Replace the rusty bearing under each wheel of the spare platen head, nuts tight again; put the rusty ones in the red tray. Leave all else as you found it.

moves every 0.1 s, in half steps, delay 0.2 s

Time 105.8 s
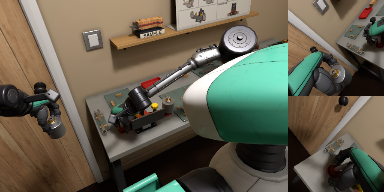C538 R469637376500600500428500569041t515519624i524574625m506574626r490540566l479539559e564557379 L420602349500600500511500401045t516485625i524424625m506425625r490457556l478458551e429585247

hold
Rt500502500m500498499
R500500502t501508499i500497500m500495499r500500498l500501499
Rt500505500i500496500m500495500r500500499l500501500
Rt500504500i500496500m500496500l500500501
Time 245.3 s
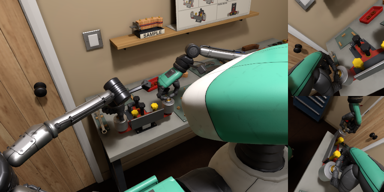C538 R518623400501600500401501485002t518534605i519558608m507543571r490540563l479539557e622585391 L467623375500600499535499406002t518466606i518442607m507457572r490460563l479461557e428570280

R504500497500600502500t502514493m500500497r500500497l500500498 L500500500502566500500i503515491m500500497l500500498
R505500495500602502500m500500497r500500497l500500498e484468502 L502500500500568500500t502486492m500500497r500500497l500500498
R505502495500608500500i503484489m500500497l500500498 L502500500500570500500m500500497l500500498
R503502494500612500500m500500497r500501497l500501498 L502500498502574500500m500500497r499499497l500499498e497512504
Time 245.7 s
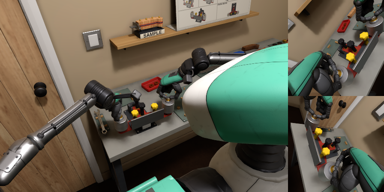C538 R519623400501600499417501556001t518535606i519558609m507543567r490540560l479540554e624579389 L467623376500600499486499401001t517466606i519443608m507456568r491460560l479461555e427574275

R501502494502616500500 L502500498502576500500
R501500494502616500500m500501498l500501499e391466514 L502500498502576500500m500500497l500499498
R501500494500616500500r499501499l500501499e386468505 L502500498500576500500
R499500494500602500500t501509495i502489493e403448489 L502500498500568502500t501490495i501510494m500500499r500499499
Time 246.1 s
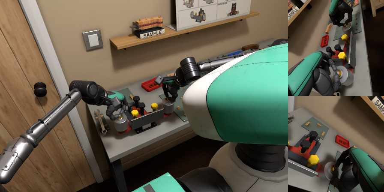C538 R519623399500600499486501599002t518535606i518558609m507544564r491541557l479541552e606572393 L467623376501600500436500423001t517466606i519442608m507456565r490459557l479460552e426577278

R499500496502560500500t500502499i500497499m500499501r500500501l500499500e442452484 L500500498502540502500t500498499i500503499m500500501r500500501l500500501
R500500498502522500500t500499500i500501500r501499501l500499501 L500500498502514500500t500501500i501499500m500500502r500500501
Rt501498500i500502500 Lt500502500i501498500
Rt501497500i500502500 Lt500503500i500498500
